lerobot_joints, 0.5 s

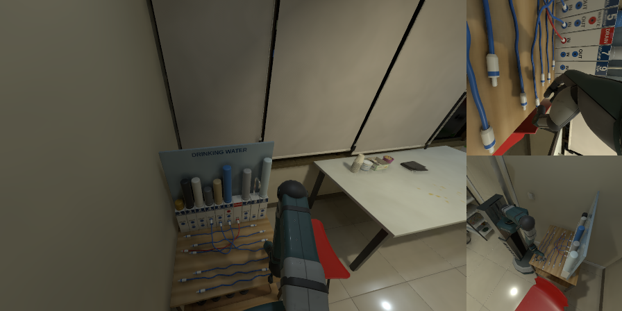R joints 21 70 130 -70 -57, 428 -164 846, 19 -61 -77, 93 36 -6, 12, tips 18 28 107, 18 66 108, 7 44 74. Torso joints 802. Camera 28 156 1775, 83 -16 -54, -19 -98 0
{"j1.pos": 21.1, "j2.pos": 69.8, "j3.pos": 130.3, "j4.pos": -69.8, "j5.pos": -57.0, "grip.pos": 12, "thumb_x.pos": 17.5, "thumb_y.pos": 28.2, "thumb_z.pos": 106.6, "index_x.pos": 17.8, "index_y.pos": 65.9, "index_z.pos": 107.7, "middle_x.pos": 6.6, "middle_y.pos": 44.0, "middle_z.pos": 73.9, "t1.pos": 802.1}

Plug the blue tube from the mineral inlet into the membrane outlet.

{"j1.pos": 21.8, "j2.pos": 70.9, "j3.pos": 127.0, "j4.pos": -68.3, "j5.pos": -54.8, "grip.pos": 12, "thumb_x.pos": 17.6, "thumb_y.pos": 27.7, "thumb_z.pos": 106.3, "index_x.pos": 17.8, "index_y.pos": 66.3, "index_z.pos": 108.0, "middle_x.pos": 6.6, "middle_y.pos": 44.0, "middle_z.pos": 74.0, "t1.pos": 802.1}
